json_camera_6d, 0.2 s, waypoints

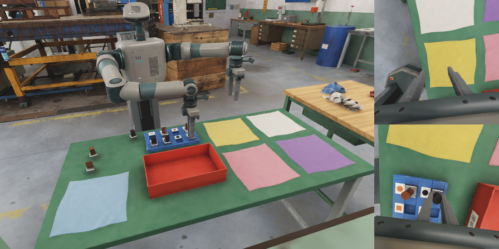R 21 50 1096, 2 86 51, 29 48 -83, 21. L 259 -163 1178, 2 86 51, 27 48 -83, 63. Base. Camera 653, -3 -86 -51
{"right": {"position": [0.021, 0.050, 1.096], "rotation": [0.958, -0.167, 0.235, 0.287, 0.484, -0.827], "gripper": 0.021}, "left": {"position": [0.259, -0.163, 1.178], "rotation": [0.964, -0.154, 0.219, 0.267, 0.483, -0.834], "gripper": 0.063}, "base": [0.000, 0.000, 0.000]}

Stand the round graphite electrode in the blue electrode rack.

{"right": {"position": [0.021, 0.043, 1.092], "rotation": [0.962, -0.162, 0.221, 0.272, 0.485, -0.831], "gripper": 0.049}, "left": {"position": [0.259, -0.163, 1.177], "rotation": [0.963, -0.155, 0.218, 0.267, 0.483, -0.834], "gripper": 0.063}, "base": [0.000, 0.000, 0.000]}
